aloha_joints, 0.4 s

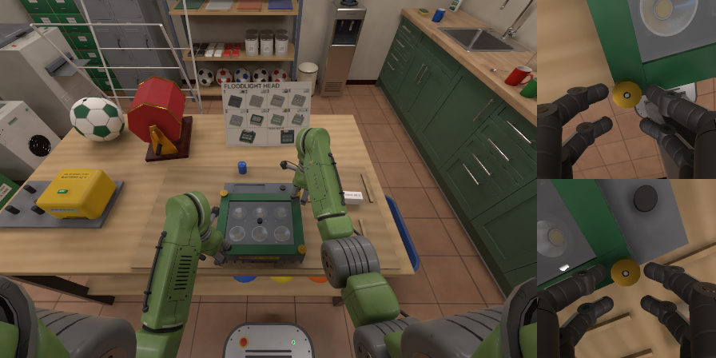R joints -9 5 56 48 126 140 160, 555 -120 122, 0 0 -100, 91 -42 0, 34, tips 18 -26 147, 18 25 147, -18 22 146, -18 -22 146. L joints -6 -60 86 84 125 142 -156, 338 170 122, 0 0 -100, -30 -96 0, 34, tips 18 25 146, 18 -25 146, -18 -22 146, -18 22 145. Torso joints 799. Base. Head 0 52. Camera 108 0 779, 62 0 -79, 0 -100 0
[-0.104, -1.052, 1.499, 1.466, 2.182, 2.472, -2.729, 0.27, 0.018, 0.025, 0.146, 0.018, -0.025, 0.146, -0.018, -0.022, 0.146, -0.018, 0.022, 0.145, -0.161, 0.088, 0.979, 0.840, 2.196, 2.452, 2.785, 0.27, 0.018, -0.026, 0.147, 0.018, 0.025, 0.147, -0.018, 0.022, 0.146, -0.018, -0.022, 0.146, 0.799, 0.000, 0.000, 0.000, 0.002, 0.901]

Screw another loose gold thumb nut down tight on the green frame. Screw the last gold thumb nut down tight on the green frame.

[-0.148, -0.952, 1.375, 1.548, 2.086, 2.596, -2.139, 0.27, 0.018, 0.025, 0.146, 0.018, -0.025, 0.147, -0.018, -0.025, 0.147, -0.018, 0.025, 0.146, -0.155, 0.120, 1.021, 0.724, 2.259, 2.363, 2.187, 0.27, 0.018, -0.025, 0.147, 0.018, 0.025, 0.147, -0.018, 0.024, 0.146, -0.018, -0.025, 0.147, 0.799, 0.000, 0.000, 0.000, 0.002, 0.901]
